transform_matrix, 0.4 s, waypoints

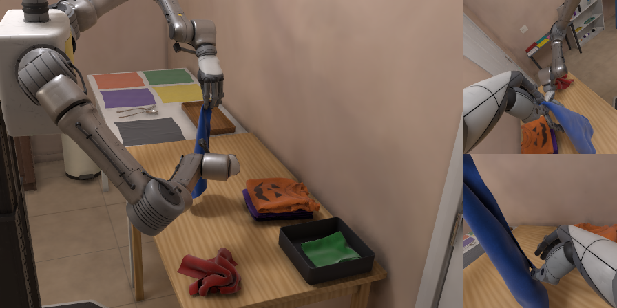R 542 19 932, -30 73 -62, 93 37 0, 28, tips 15 28 134, 25 73 135, 7 73 135, -11 74 131. L 524 48 1148, 1 -9 -100, -9 99 -9, 0, tips 18 -48 132, 25 -60 135, 6 -59 135, -11 -55 131. Base. Camera 203 -1481 1747, 23 87 -44, 97 -24 4
right matrix: -0.229 0.927 -0.297 0.542 0.572 0.374 0.730 0.019 0.788 -0.003 -0.616 0.932; gripper: 0.028; thumb: 0.015 0.028 0.134; index: 0.025 0.073 0.135; middle: 0.007 0.073 0.135; ring: -0.011 0.074 0.131
left matrix: -0.996 -0.090 0.011 0.524 -0.090 0.992 -0.085 0.048 -0.003 -0.086 -0.996 1.148; gripper: 0.000; thumb: 0.018 -0.048 0.132; index: 0.025 -0.060 0.135; middle: 0.006 -0.059 0.135; ring: -0.011 -0.055 0.131
base: 0.000 0.000 0.000

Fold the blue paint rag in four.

right matrix: -0.229 0.927 -0.297 0.536 0.571 0.375 0.730 0.025 0.788 -0.002 -0.615 0.926
left matrix: -0.996 -0.089 0.011 0.524 -0.090 0.992 -0.085 0.048 -0.003 -0.085 -0.996 1.148; thumb: 0.019 -0.061 0.126; index: 0.023 -0.050 0.131; middle: 0.006 -0.055 0.133
